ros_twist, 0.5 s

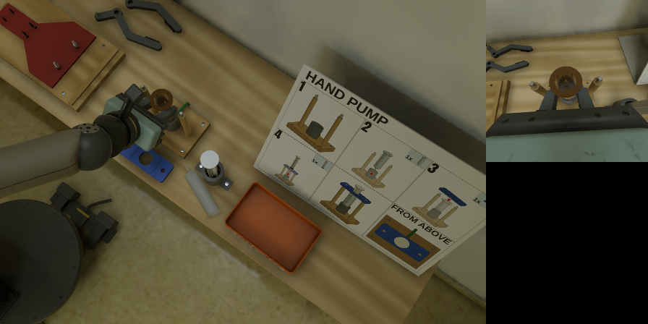R 574 -307 130, 71 0 -71, 1 -100 0, 30. Camera 399 -632 1027, 19 14 -97, 59 -81 0

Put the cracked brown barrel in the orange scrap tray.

twist: {linear: {x: -0.065, y: -0.030, z: 0.116}, angular: {x: -0.39, y: 0.03, z: 0.36}}
gripper: {position: 0.000}
